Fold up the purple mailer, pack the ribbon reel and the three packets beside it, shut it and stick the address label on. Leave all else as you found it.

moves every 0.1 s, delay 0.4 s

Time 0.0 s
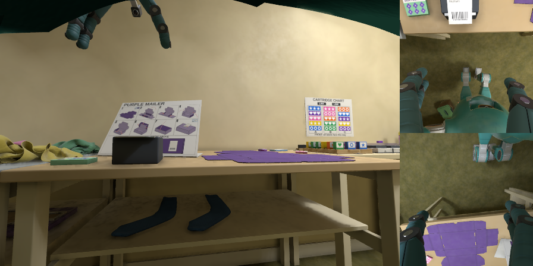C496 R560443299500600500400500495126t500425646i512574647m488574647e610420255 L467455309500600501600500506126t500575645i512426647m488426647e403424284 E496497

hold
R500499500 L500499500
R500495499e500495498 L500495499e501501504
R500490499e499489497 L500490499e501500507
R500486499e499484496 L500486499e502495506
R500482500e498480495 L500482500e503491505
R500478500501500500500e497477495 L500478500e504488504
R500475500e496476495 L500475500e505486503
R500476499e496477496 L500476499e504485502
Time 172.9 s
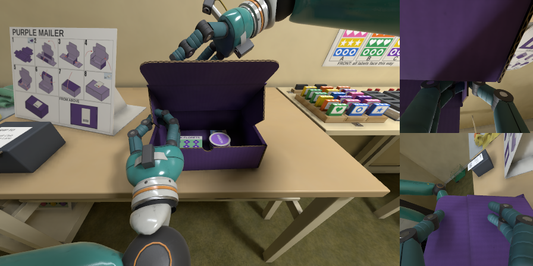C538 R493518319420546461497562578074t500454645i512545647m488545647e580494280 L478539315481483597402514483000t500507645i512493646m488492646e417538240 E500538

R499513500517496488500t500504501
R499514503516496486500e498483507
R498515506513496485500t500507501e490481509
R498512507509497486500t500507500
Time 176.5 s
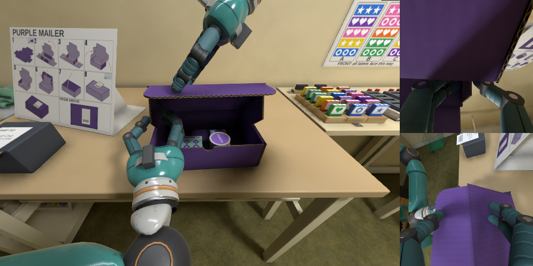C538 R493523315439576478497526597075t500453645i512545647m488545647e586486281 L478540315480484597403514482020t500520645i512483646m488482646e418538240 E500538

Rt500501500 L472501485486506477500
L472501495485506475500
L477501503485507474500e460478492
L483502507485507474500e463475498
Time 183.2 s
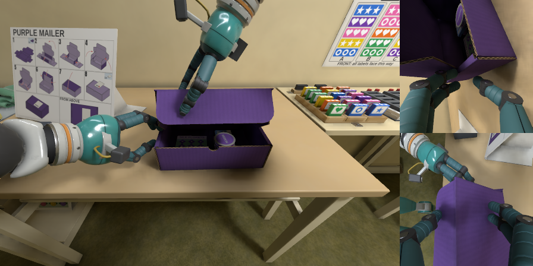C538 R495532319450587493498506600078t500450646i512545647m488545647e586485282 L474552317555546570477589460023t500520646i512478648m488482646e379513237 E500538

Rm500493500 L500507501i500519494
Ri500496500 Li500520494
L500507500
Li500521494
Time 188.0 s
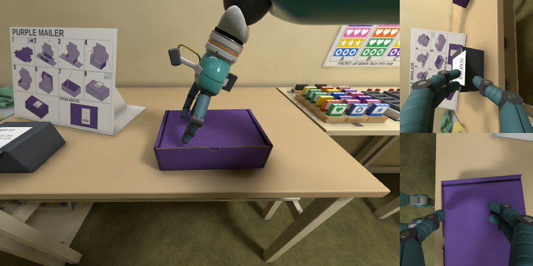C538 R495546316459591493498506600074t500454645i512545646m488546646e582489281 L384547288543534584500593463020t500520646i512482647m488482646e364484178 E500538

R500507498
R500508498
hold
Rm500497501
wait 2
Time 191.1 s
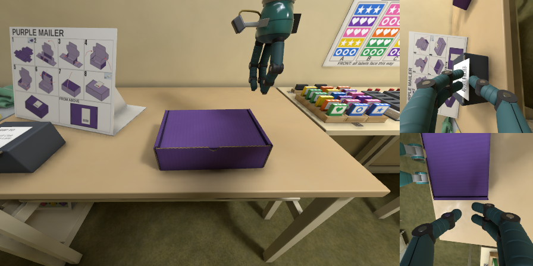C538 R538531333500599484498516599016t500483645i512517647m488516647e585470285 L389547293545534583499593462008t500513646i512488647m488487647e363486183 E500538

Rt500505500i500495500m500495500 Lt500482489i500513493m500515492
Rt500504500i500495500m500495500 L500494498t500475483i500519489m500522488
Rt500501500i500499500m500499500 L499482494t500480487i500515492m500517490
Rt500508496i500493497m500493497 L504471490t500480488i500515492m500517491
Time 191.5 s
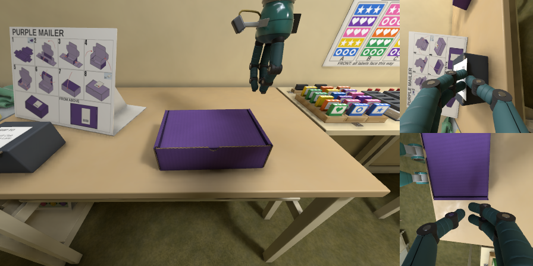C538 R538531333500599484498516599004t500489645i512511647m488510647e585470285 L389547293545534583499593462000t500507646i512493647m488492648e363486183 E500538

Rt500518490i500486493m500485493 L513461491t500483490i500513493m500514492
Rt500527483i500479489m500478488 L527464498499500500500t500488494i500510496m500510495
Rt500521488i500484492m500483491 L543475509498499500500t500492496i500507497m500507497
Rt500513492i500490495m500489494 L553485518498499500500
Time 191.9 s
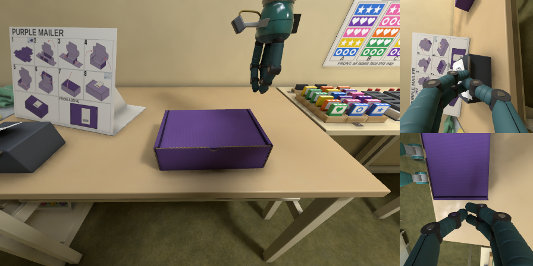C538 R538531333500599484498516599000t500494645i512506647m488505647e585470284 L389542291545534583499593462000t500501642i512498644m488498645e363482181 E500538

Rt500505497i500496498m500495498 L556490521498499500500t500490494i500508496m500509496
Rt500499500i500501500m500499500 L555492520498499500500t500486492i500511495m500512494
Rt500498501i500502501m500501501 L554494520498500499500t500484490i500513493m500514493
Rt500499500m500501500 L554495520498499499500t500480487i500516491m500517490
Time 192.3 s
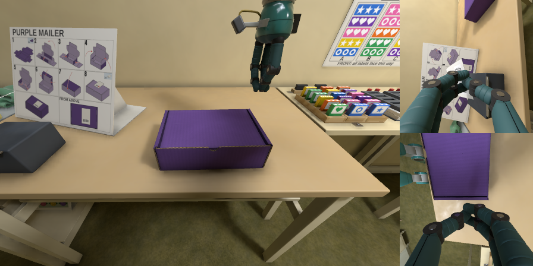C538 R538531333500599484498516599000t500500643i512502645m488502645e585470285 L401530291544536582499592460000t500501643i512497645m488497645e362472179 E500538

L554495520497499500500t500478485i500518490m500519489
L554496520t500477484i500519489m500520488
L555496521498500500500
L557496520497500500500
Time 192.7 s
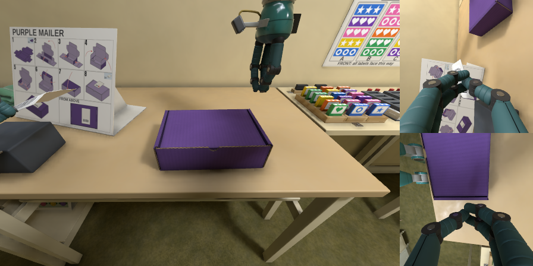C538 R538531333500599484498516599000t500496644i512505646m488503646e585470285 L428526300543538581500590457000t500501643i512497645m488498645e360481192 E500538

L558497519497500500500
L558498518498500500500m500518489
L558498517498500501500t500488492i500513494m500506497
L558498515t500493497i500508497m500500501
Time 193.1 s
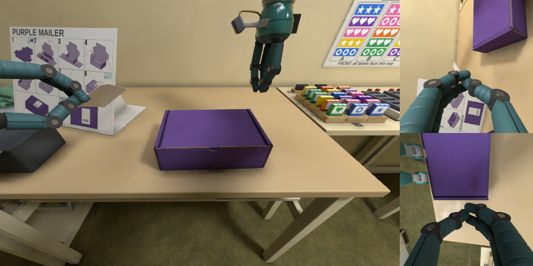C538 R538531333500599484498516599000t500496644i512505646m488504646e585470285 L449524307542541581501589455000t500500643i512499644m488498645e365500214 E500538

L559499514499499500500t500492495i500509496m500501500e556522542
L558501513499499500500t500495497i500508497m500500501
L556502511499500500500t500504502i500501501m500494504
Ri500499500 L550502508i500501500
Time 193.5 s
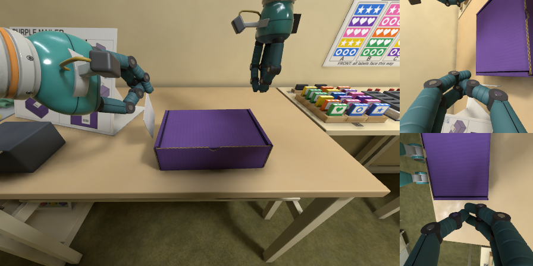C538 R538531333500599484498516599000t500496644i512505646m488504646e585470285 L475523315542544580500588452000t500495640i512499644m488507640e385519238 E500538

L539502506t500505502i500500501m500493503e537502515
R500500500 L527502504t500508503i500498501m500490504
L513501502t500507503
Lt500505502i500499500m500492504
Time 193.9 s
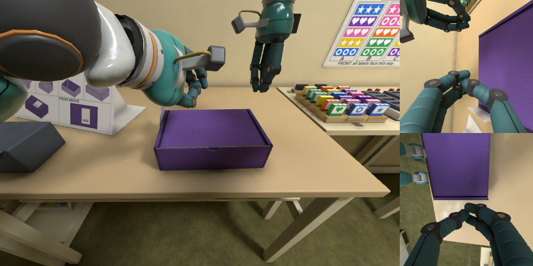C538 R538531333500599484498516599000t500496644i512505646m488504646e585470285 L500523321541545579501587450000t500497642i512498645m488506642e411527254 E500538

Lt500506502m500491504
Lt500507503i500498501m500490505
Lm500490504
Lt500507502
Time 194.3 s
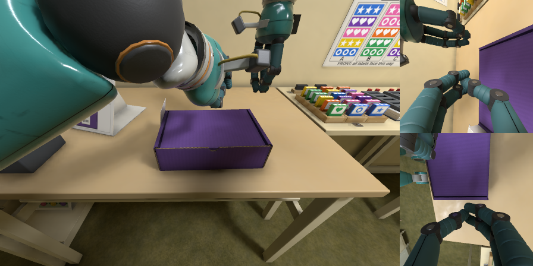C538 R538531333500599484498516599000t500496644i512504646m488504646e585470284 L513524322541545579501587450000t500498642i512497646m488505642e422528258 E500538

Lt500508502i500497501m500489504
Lm500489505
Lt500506502i500498501m500489505
L499500500499499500500t500506502
L492500502494492495500t500510503i500494502m500486506
L484499504489484488500t500518503i500486502m500478506
L480500505486479484500t500525503i500479502m500472506
L479500506485477484500t500525504i500481502m500473507
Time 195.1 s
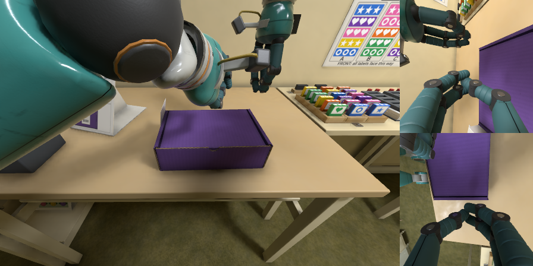C538 R538531333500599484498516599000t500496644i512504646m488504646e585470284 L513524322541545579501587450000t500499641i512498646m488506642e422528258 E500538

L479501506484477484500i500489501m500474507e518507495
L479501506485478484500t500507501i500496500m500489502
L479501506485478484500t500501501i500500499m500495500
L479502506485477484500i500501499m500499499
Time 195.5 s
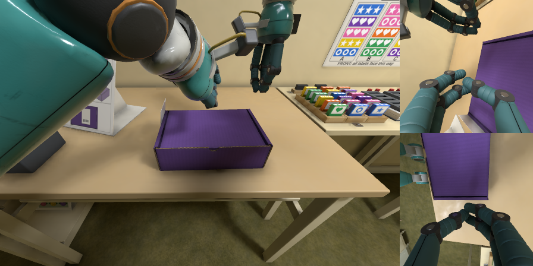C538 R538531333500599484498516599000t500496644i512504646m488504646e585470284 L507524324532551579525576441000t500505640i512487647m488502642e427531254 E500538

L479502506485477485500t500498501i500501499m500501499
L479503506484478485500
L479503507485478485500i500501500m500501500
L479504507485478485500t500499500i500501500
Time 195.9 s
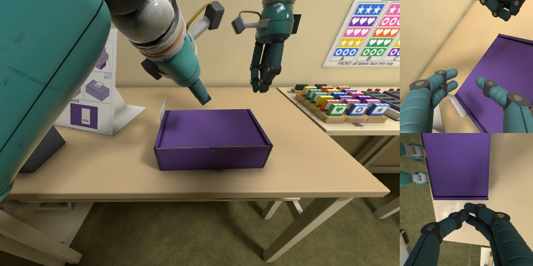C538 R538531333500599484498516599000t500496644i512504646m488504646e585470285 L497525327521564574562550439030t500525644i512477648m488477648e435534252 E500538

L479505506485478484500t500499500m500501500e513495506
L479505506485477484500
L479505506485478485500
L481506505486479486500m500501499
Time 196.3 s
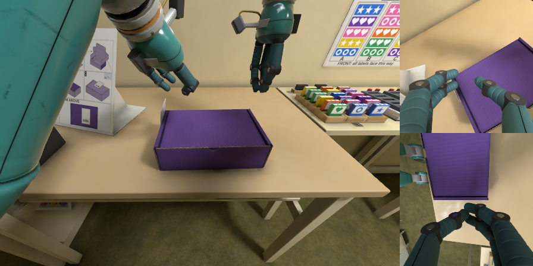C538 R538531333500599484498516599000t500496644i512504646m488504646e585470285 L487526330514577563588519457028t500523645i512478647m488478647e444534252 E500538

L487505503491486491500t500499500
L495502501496495496500i500501500
hold
hold
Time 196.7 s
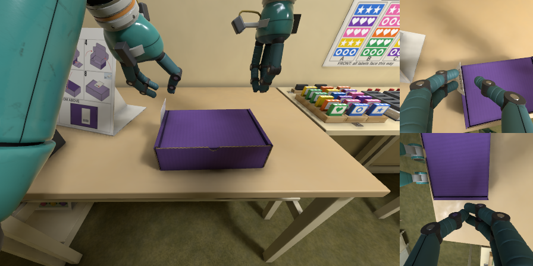C538 R538531333500599484498516599000t500496644i512504646m488504646e585470285 L477529332516586548599488488026t500522645i512479647m488479647e450532254 E500538

L503506501
L505512502
L506514501
L505514501
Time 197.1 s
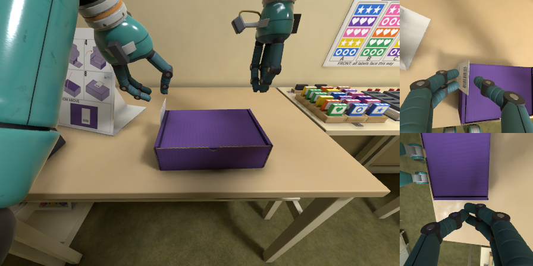C538 R538531333500599484498516599000t500496644i512504646m488504646e585470285 L474530333519589542598478502025t500521645i512480647m488480646e452531255 E500538

L503514501
L502515500
L500515500
L499513500
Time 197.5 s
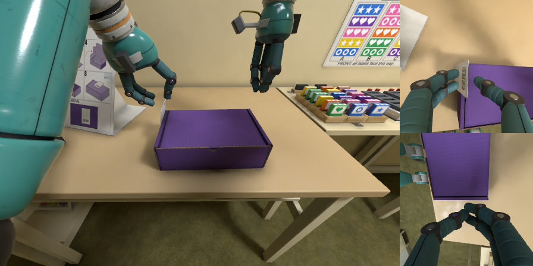C538 R538531333500599484498516599000t500496644i512504646m488504646e585470285 L476534334518589542598479502024t500521645i512480647m488480646e452532253 E500538

L499508500
hold
L500500500
hold
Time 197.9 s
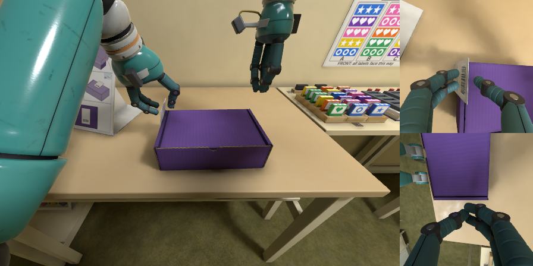C538 R538531333500599484498516599000t500496644i512504646m488504646e585470285 L477541334519589542598479502024t500521645i512480647m488480646e452534250 E500538

Lt500497500i500505499m500503500
L500499500t500496500i500506499m500504500
L500498500i500506500
Lt500496500i500504500m500504500
Lt500496500i500504500m500504500
Lt500496500i500505500m500504500
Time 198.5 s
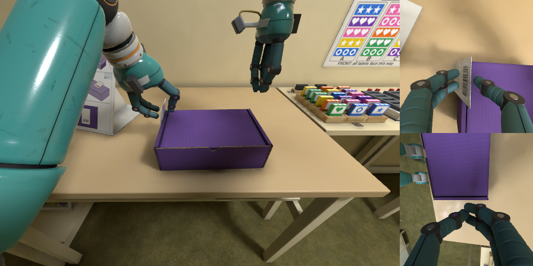C538 R538531333500599484498516599000t500496644i512504646m488504646e585470285 L477543334518589542598479502023t500521645i512481647m488480646e452535249 E500538

Lt500496500i500505500m500504500
Lt500496500i500505500m500504500
Lt500496500i500505500m500504500
L497498500t500496500i500505500m500504500
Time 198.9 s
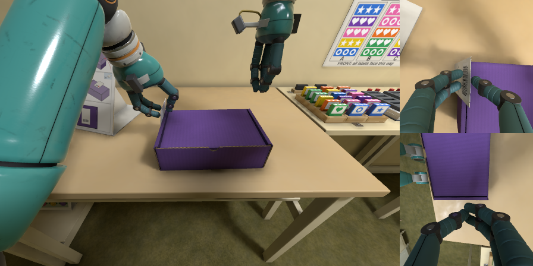C538 R538531333500599484498516599000t500496644i512504646m488504646e585470285 L477542334518589542598479502014t500516645i512486647m488484646e452535250 E500538

L493496500t500496500m500504500
L492494500t500496500m500505500
L494492500t500498500i500501500m500505500
L494492500t500490495i500510495m500508496
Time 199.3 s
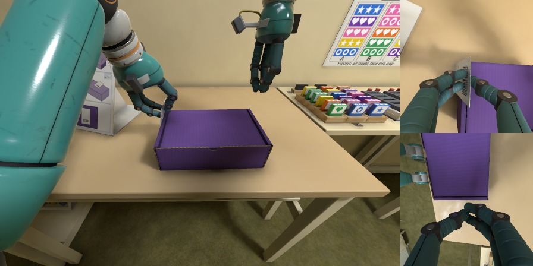C538 R538531333500599484498516599000t500496644i512504646m488504646e585470285 L477542334518589542598479502004t500512645i512492647m488489646e452534250 E500538

L495493500t500480488i500519490m500515492
L497496500t500472481i500525485m500521487
hold
Li500525486
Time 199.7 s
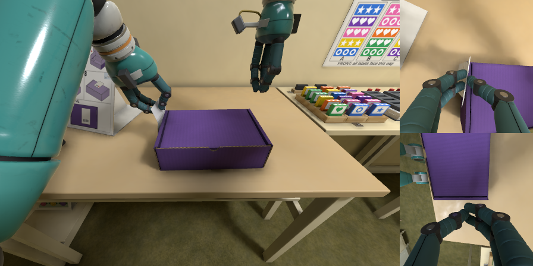C538 R538531333500599484498516599000t500496644i512504646m488504646e585470285 L474540334518589542598479502000t500508646i512494647m488492647e451534251 E500538

Lt500474483
L499499500
L494498500
L490496501e491499502
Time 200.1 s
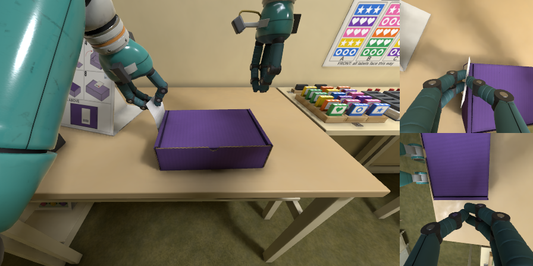C538 R538531333500599484498516599000t500496644i512504646m488504646e585470285 L472538334519589542598479502000t500506644i512496646m488494646e450533252 E500538

L488495501
R500500500 L488493501501501501500
L490486501504506505500
L494477502508512509500
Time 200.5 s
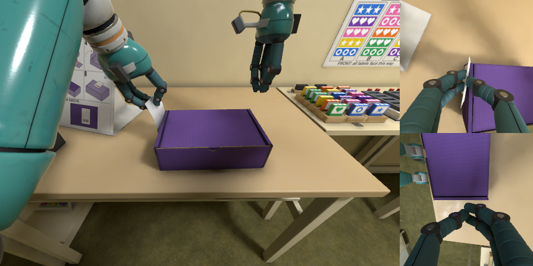C538 R538531333500599484498516599000t500496644i512504646m488504646e585470285 L471538334518589542598479502000t500506644i512496646m488494645e450533252 E500538

L497474501511515511500
L498475500511516511500
L500477499511517511500
L502480498511517512500
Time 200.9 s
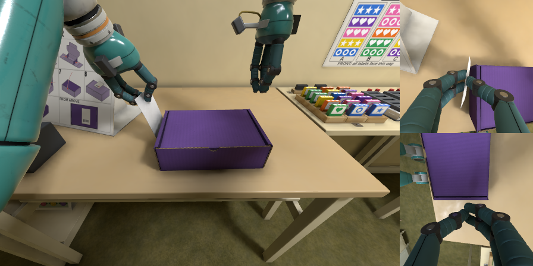C538 R538531333500599483498517599000t500496644i512504646m488504646e585470284 L466534334517588544598482497000t500506644i512496646m488494645e446533254 E500538

L505484496511516512500
L507486495511516511500
L510490495511516511500
L513493495511517511500e483501497
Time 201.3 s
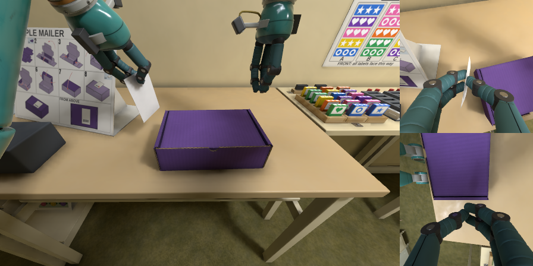C538 R538531333500599484498516599000t500496644i512504646m488504646e585470284 L465522334514582555596502472000t500506644i512496646m488494645e439531256 E500538

L514495495511517511500
L515496495512517512500
L517498495512516512500
L518500494511516511500
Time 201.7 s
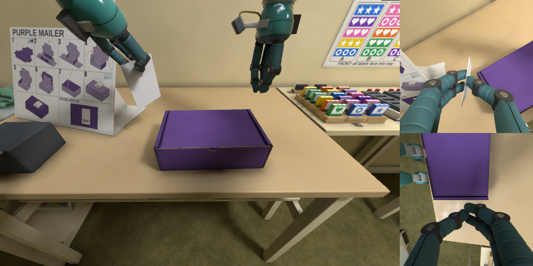C538 R538531333500599484498516599000t500496644i512504646m488504646e585470284 L468516333514575564586523454000t500506644i512496646m488494645e433531256 E500538

L520500494511517511500
L522502494511517512500
L525504494511517512500
L528506493511516511500
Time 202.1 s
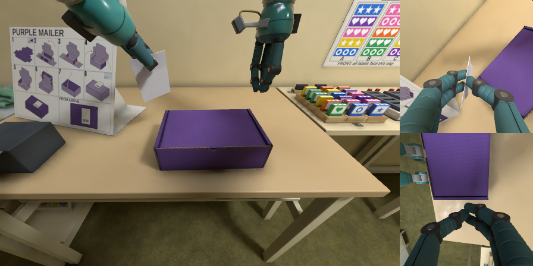C538 R538531333500599484498516599000t500496644i512504646m488504646e585470285 L476514330519565574563550440000t500506644i512496646m488494645e426532254 E500538

L533509493511516511500
L537512493510515510500
L538513494509513509500e505499504
L537514494508511508500e508499505
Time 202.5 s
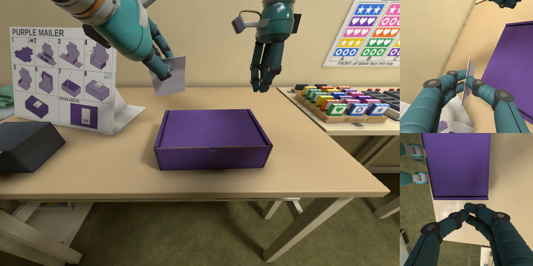C538 R538531333500599484498516599000t500496644i512504646m488504646e585470285 L486514327528556578536570438000t500506644i512496646m488494645e421531252 E500538

L531512495506508505500
L524510496503506503500
L513506498501503502500
L504502500t500474484i500525485m500520489
